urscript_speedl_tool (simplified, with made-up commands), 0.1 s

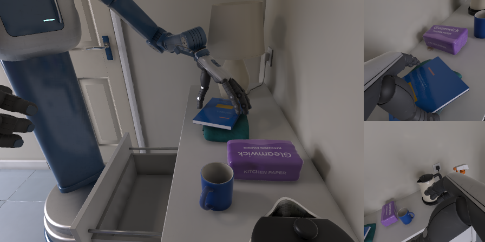R -286 130 333, 58 62 53, 70 -4 -71, 136, tips 21 -16 175, 30 148 177, 6 149 178, -18 150 173, -40 147 146. L 87 401 802, -15 97 -19, -83 -2 56, 136, tips 21 -13 177, 34 -179 161, 6 -196 163, -23 -194 149, -47 -161 137. Camera 1281, -4 49 87, 100 8 0

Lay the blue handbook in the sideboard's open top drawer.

right: speedl(in_tool([0.000, 0.000, 0.000, 0.00, 0.00, 0.00]), a=5)
right: rq_move(0)
right: set_thumb([0.000, 0.000, 0.000])
right: set_index([0.000, 0.000, 0.000])
right: set_middle([0.000, 0.000, 0.000])
right: set_ring([0.000, 0.000, 0.000])
right: set_little([0.000, 0.000, 0.000])
left: speedl(in_tool([0.009, -0.047, 0.003, 0.03, 0.01, -0.15]), a=5)
left: rq_move(0)
left: set_thumb([0.000, 0.000, 0.000])
left: set_index([0.000, 0.000, 0.000])
left: set_middle([0.000, 0.000, 0.000])
left: set_ring([0.000, 0.000, 0.000])
left: set_little([0.000, 0.000, 0.000])
